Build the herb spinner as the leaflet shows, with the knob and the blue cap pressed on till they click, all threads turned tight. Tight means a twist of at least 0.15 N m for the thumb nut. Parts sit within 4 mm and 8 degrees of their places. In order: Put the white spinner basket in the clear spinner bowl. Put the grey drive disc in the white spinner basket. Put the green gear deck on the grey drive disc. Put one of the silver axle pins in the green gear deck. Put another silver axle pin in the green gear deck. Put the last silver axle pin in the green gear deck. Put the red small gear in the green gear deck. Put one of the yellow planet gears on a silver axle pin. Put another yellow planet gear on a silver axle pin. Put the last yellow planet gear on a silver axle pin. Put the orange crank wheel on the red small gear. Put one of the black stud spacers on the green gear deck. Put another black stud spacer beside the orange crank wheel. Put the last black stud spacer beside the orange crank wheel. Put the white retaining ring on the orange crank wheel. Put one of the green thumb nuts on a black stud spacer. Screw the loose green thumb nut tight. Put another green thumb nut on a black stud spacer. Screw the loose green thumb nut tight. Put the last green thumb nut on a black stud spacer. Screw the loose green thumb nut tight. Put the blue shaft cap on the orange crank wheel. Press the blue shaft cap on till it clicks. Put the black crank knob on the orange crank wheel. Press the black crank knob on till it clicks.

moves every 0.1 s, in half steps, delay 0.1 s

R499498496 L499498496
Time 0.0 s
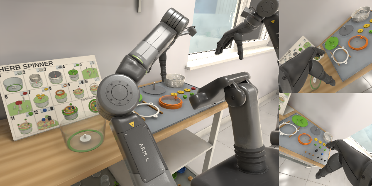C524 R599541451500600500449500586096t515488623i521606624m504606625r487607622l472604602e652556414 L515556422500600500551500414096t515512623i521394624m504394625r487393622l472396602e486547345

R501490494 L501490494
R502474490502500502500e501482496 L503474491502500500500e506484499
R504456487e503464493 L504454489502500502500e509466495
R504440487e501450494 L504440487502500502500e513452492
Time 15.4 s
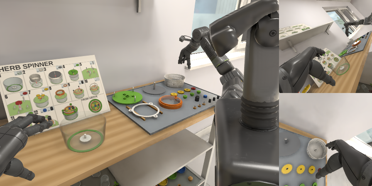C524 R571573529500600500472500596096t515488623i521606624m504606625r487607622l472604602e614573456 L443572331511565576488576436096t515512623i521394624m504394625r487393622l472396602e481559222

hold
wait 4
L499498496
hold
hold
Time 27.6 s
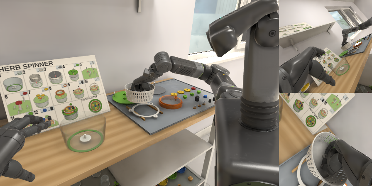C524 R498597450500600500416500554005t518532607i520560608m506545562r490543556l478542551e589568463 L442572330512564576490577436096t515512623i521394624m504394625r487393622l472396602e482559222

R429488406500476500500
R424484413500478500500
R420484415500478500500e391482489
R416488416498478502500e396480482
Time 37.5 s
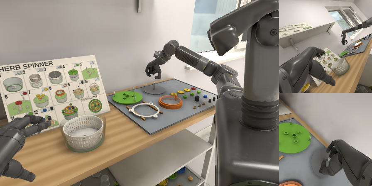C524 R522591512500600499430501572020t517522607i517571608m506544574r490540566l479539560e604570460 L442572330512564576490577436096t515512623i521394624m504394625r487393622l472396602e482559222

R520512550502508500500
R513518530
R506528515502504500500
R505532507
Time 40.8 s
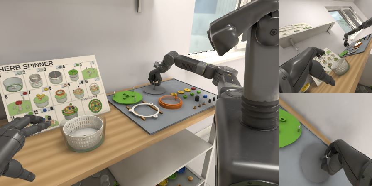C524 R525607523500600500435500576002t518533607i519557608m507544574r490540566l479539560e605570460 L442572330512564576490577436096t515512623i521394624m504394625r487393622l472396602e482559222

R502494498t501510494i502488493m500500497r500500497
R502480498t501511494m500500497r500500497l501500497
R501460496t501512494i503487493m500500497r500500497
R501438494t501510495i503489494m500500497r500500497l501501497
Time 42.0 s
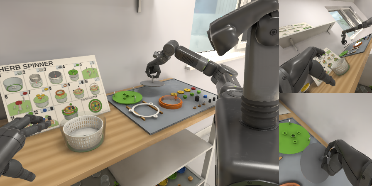C524 R519591505500600500428500570001t518534607i519556609m507545563r491541557l479541552e605569460 L442572330512564576490576436096t515512623i521394624m504394625r487393622l472396602e482559222

R460494387498484500500
R460494387498484500500r499501499
R460496385498484500500
R460496385500484500500
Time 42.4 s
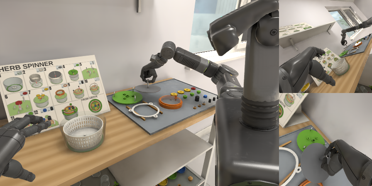C524 R510590482500600500421500561002t518534607i519556609m507545562r490542556l478541551e603569460 L442572330512564576490576436096t515512623i521394624m504394625r487393622l472396602e482559222

R462494388500484500500
R460494389498484500500
R460494389498484500500e452498514
R457492391498484500500e439492512
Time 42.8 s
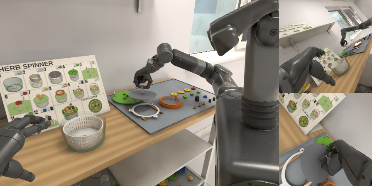C524 R502590460500600500415500552002t518534607i519556609m507545562r490542556l478541551e596570462 L442572330512564576490577436096t515512623i521394624m504394625r487393622l472396602e482558222

R453488392500484500500
R445484397500484500500
R438480402500484500500
R429478408498484500500
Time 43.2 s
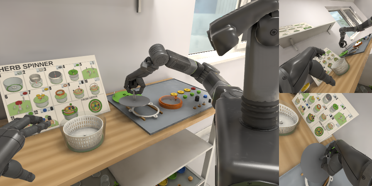C524 R491588439500600500409500542002t518534607i519556609m507545562r490542556l478541551e578568464 L442572330512564576490577436096t515512623i521394624m504394625r487393622l472396602e482558222

R424478415498484500500e389484487
R420482415500484500500e392480480
R418486418500484502500
R418492416500484502500
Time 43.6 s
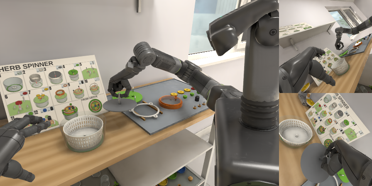C524 R477585424501600500406501533002t518534607i519556609m507545562r490542556l478541551e561565462 L442572330512564576490577436096t515512623i521394624m504394625r487393622l472396602e482558222

R418494418500486502500
R418496418500486500500
R421496421498486500500
R432498430498486502500e428490453
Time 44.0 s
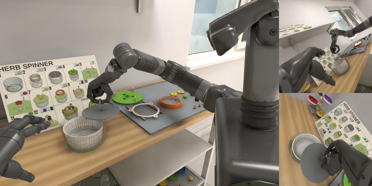C524 R457584406501600500403501522002t518534607i519556609m507545562r490542556l478541551e536563451 L442572330512564576490577437096t515512623i521394624m504394625r487393622l472396602e482558221

R444498440500488502500
R461496458500492502500
R476496473500494502500
R490498489
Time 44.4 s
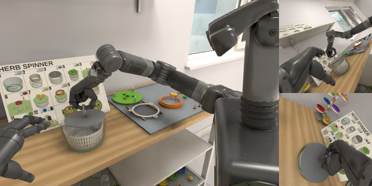C524 R448584396501600500401501516002t518534607i519556609m507545562r490542556l478541551e527562445 L442572330512564576490577437096t515512623i521394624m504394625r487393622l472396602e482558221

hold
R502498502
Rt502511494i503486490r500501500
hold
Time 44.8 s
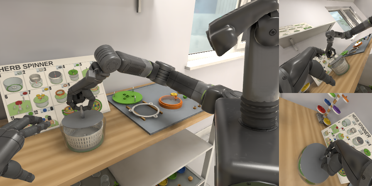C524 R447584396500600500401500515002t518534607i519556609m507545562r490542556l478541551e526562444 L442572330512564576490577437096t515512623i521394624m504394625r487393622l472396602e482558221

hold
hold
hold
R505498505
hold
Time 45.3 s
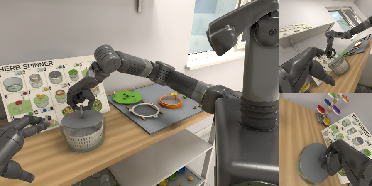C524 R447584396500600500401500515002t519534607i518556609m507545562r490542556l478541551e526562444 L442572330512564576490577437096t515512623i521394624m504394625r487393622l472396602e482558221

hold
hold
hold
R502502500507500503500
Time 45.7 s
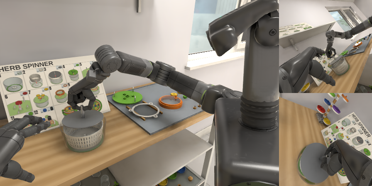C524 R447584396500600500401500515002t519534607i518556609m507545562r490542556l478541551e526562444 L442572330512564576490577437096t515512623i521394624m504394625r487393622l472396602e482558221

R502506500515500506500
R502508500515500504500
R502508500509500503500
R502510502t500511495
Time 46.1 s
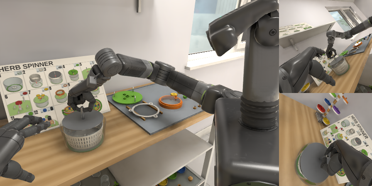C524 R447586396498600508401497515002t519534607i518556609m507545562r490542556l478541551e526562444 L442572330512564576490577437096t515512623i521394624m504394625r487393622l472396602e482558221

R502510502
R502508502
R502508502
R502508502
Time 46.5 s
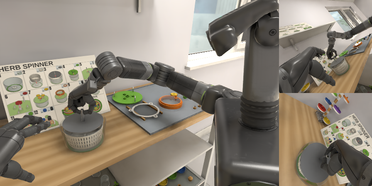C524 R447588396497600509401496515002t519534607i518556609m507545562r490542556l478541551e526563444 L442572330512564576490577437096t515512623i521394624m504394625r487393622l472396602e482558221

R502510502
R502510500
R502510500
R502508502
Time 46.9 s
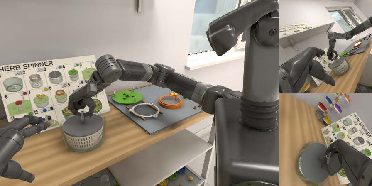C524 R447591396497600509401496515002t519534607i518556609m507545562r490542556l478541551e526564444 L442572330512564576490577437096t515512623i521394624m504394625r487393622l472396602e482558221

R504508501
hold
R502498502
hold
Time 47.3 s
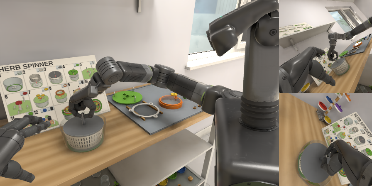C524 R447592396497600509401496515002t519534607i518556609m507545562r490542556l478541551e526565444 L442572330512564576490577437096t515512623i521394624m504394625r487393622l472396602e482558221

hold
hold
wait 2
R504496499t499510495i503487490
Rt499504498i501494496
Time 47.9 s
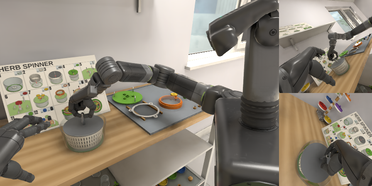C524 R447592396497600509401496515002t519534607i518556609m507545562r490542556l478541551e526565444 L442572330512564576490577437096t515512623i521394624m504394625r487393622l472396602e482559221

Rt500499500i500500501
Ri500501500
R502496502t501498500i500502500
R502496502t501498500i500502499
R502494502t500495500i499504499
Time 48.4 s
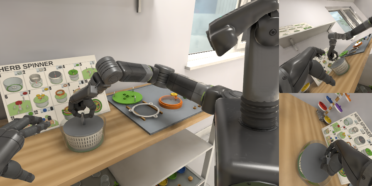C524 R447592396497600509401496515004t519532607i518557609m507545562r490542556l478541551e526565444 L442572330512564576490577437096t515512623i521394624m504394625r487393622l472396602e482558221

R502490502t499491499i499511499m500499505r500500503l500500503
R502472502t498494499m500498507r500499504l500499503
R502454502t498499500m500498507r500498507l501498506
R504446501t499502500i500501500m500500506
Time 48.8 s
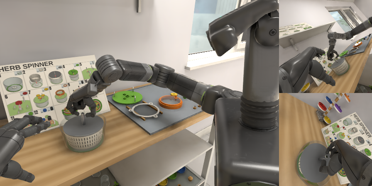C524 R447590397497600509401496515016t518524606i517567608m507544567r490542559l478541553e526564444 L442572330512564576490577437096t515512623i521394624m504394625r487393622l472396602e482559221

R509452505500502500500m500501505r500501503l500500503
R514464510r500500502l500500502
R521476519r500500502
R538488537498504500500
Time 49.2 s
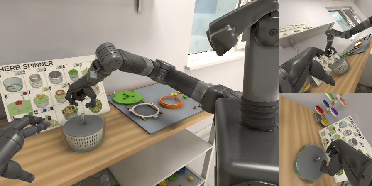C524 R448580397497600509401496516015t517526606i517568608m507544574r490541564l478540558e526560443 L442572330512564576490577437096t515512623i521394624m504394625r487393622l472396602e482558221

R557494556498506500500r500499501l501500501
R574498571498508498500e575508553
R583498578498508498500e585510553
R585500580498508498500e593512550
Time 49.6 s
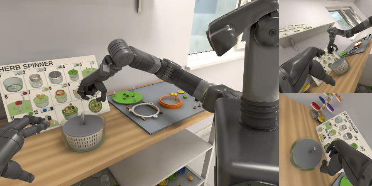C524 R458579407498600508402496519015t517526606i517568608m507544574r490540566l479539559e536561451 L442572330512564576490577437096t515512623i521394624m504394625r487393622l472396602e482558221

R585504580498508498500e598516545
R583506580498508498500e603514539
R581508578498508498500
R582512582498508498500
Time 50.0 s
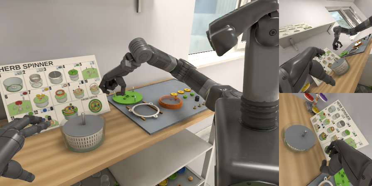C524 R475580423498600506403497525015t517526606i517568608m507544574r490540566l479539559e556563460 L442572330512564576490577437096t515512623i521394624m504394625r487393622l472396602e482559221

R578516585498508498500
R561518592498510498500
R544520600498510498500
R525524607496510501500
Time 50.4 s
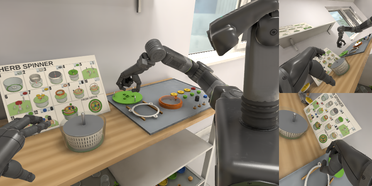C524 R490583440499600505405498531015t517526606i517568608m507544574r490540566l479539559e578567464 L442572330512564576490577437096t515512623i521394624m504394625r487393622l472396602e482558221

R511524610498508500500
R497524610498508500500
R486524607498508500500
R480524608498510500500
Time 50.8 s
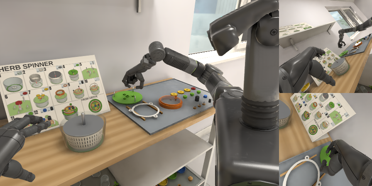C524 R493589462500600502407499536015t517526606i517568608m507544574r490540566l479539559e588570463 L442572330512564576490577436096t515512623i521394624m504394625r487393622l472396602e482558222

R480524606500510500500
R480524602500508500500e476500502
R482526592500506500500
R486526569500506502500
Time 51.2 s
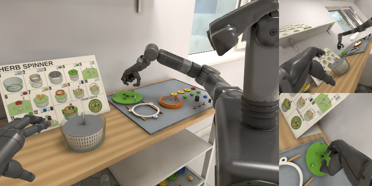C524 R488595486501600500409500542015t517526606i517568608m507544574r490540566l479539559e583571464 L442572330512564576490577436096t515512623i521394624m504394625r487393622l472396602e482558222

R491530544
R495536523
R498538510500502500500
R501534504
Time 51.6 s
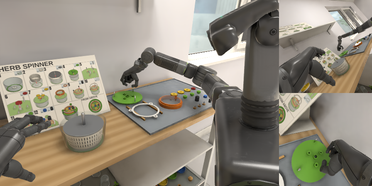C524 R486601495500600500410500544015t517526606i517568608m507544574r490540566l479539559e582572464 L442572330512564576490577436096t515512623i521394624m504394625r487393622l472396602e482558221

R500526500
hold
R501502496
hold
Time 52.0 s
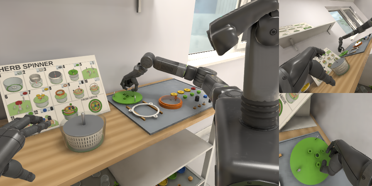C524 R486607496500600500411500545015t517526606i517568608m507544574r490540566l479539559e582573464 L442572330512564576490577436096t515512623i521394624m504394625r487393622l472396602e482558221

hold
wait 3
R499496496
hold
hold
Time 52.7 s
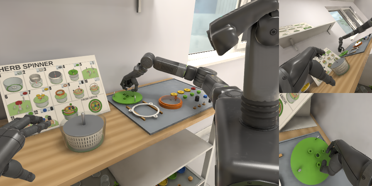C524 R486607495500600500411500545015t517526606i517568608m507544574r490540566l479539559e582573464 L442572330512564576490577436096t515512623i521394624m504394625r487393622l472396602e482558222

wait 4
R499498496
R499502494
R497504492
R497504492
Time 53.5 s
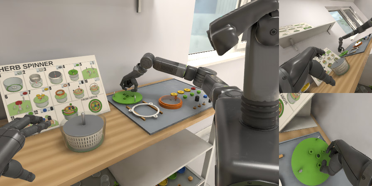C524 R486607494500600500411500545015t517526606i517568608m507544574r490540566l479539559e582573464 L442572330512564576490577436096t515512623i521394624m504394625r487393622l472396602e482558222

R496504490
R498506490
R496506490
R496504490
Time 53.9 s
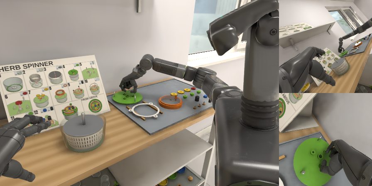C524 R485609493500600500411500545015t517526606i517568608m507544574r490540566l479539559e582574464 L442572330512564576490577436096t515512623i521394624m504394625r487393622l472396602e482558222

R496504490
R499506492
R499508492
R499508494
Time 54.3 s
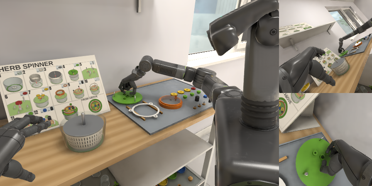C524 R484611491500600500411500545015t517526606i517568608m507544574r490540566l479539559e582574464 L442572330512564576490577436096t515512623i521394624m504394625r487393622l472396602e482558222

R499508494
R499508494
R499508496
R502508498
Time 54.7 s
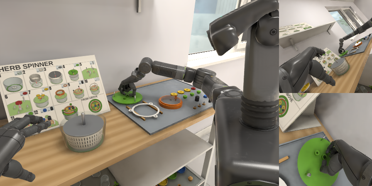C524 R484613491500600500411500545015t517526606i517568608m507544574r490540566l479539559e582575464 L442572330512564576490577436096t515512623i521394624m504394625r487393622l472396602e482558221

R502508500
R502508500
R502506500
R502498498
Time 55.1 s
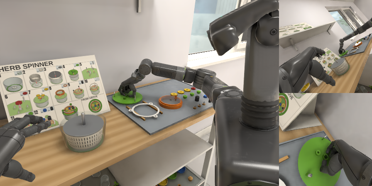C524 R483614491500600500411500545015t517526606i518567607m507544574r490540566l479539559e582575464 L442572330512564576490577437096t515512623i521394624m504394625r487393622l472396602e482558221

hold
Ri499501500
Ri499501500
Ri499502501
hold
Rt500501500i499500501
Rt500505500i500496500
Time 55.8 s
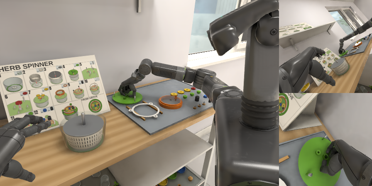C524 R484614491500600500411500545015t517526606i517568608m507544574r490540566l479539559e582575464 L442572330512564576490577436096t515512623i521394624m504394625r487393622l472396602e482558222

R502498500i500495500
Rt500501500i500495500
Rt500498500i501495500
Rt500501499i500497499
R502500498t501508497i501494497m500500497r500501498l500500498
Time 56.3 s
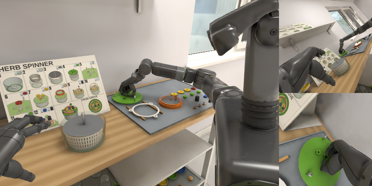C524 R484614491500600500411500545011t517528606i518563608m507544574r490540566l479539559e582575464 L442572330512564576490577436096t515512623i521394624m504394625r487393622l472396602e482558222

R502500498t501514494i502490494r500500497
Rm500500497r500500497l501500497
Rt501514494i502487494m500500497r500500497
R502502500t501510496i502490496m500500497r500500497l501500498
